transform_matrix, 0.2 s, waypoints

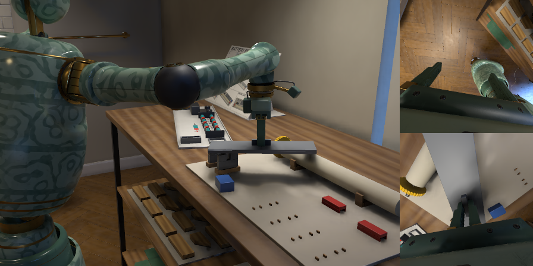R 361 -595 108, 1 -3 -100, -89 -46 1, 11. L 361 381 128, 0 0 -100, 0 -100 0, 110. Base. Camera -546 -1059 442, 77 56 -30, 59 -81 -1
right matrix: 0.463 -0.886 0.012 0.361 -0.885 -0.463 -0.035 -0.595 0.036 0.006 -0.999 0.108; gripper: 0.011
left matrix: 1.000 0.000 -0.001 0.361 0.000 -1.000 0.002 0.381 -0.001 -0.002 -1.000 0.128; gripper: 0.110
base: 0.000 0.000 0.000

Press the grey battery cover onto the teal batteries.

right matrix: 0.683 -0.730 0.017 0.406 -0.729 -0.683 -0.039 -0.537 0.040 0.014 -0.999 0.107; gripper: 0.000
left matrix: 1.000 -0.001 -0.001 0.361 -0.001 -1.000 0.001 0.381 -0.001 -0.001 -1.000 0.128
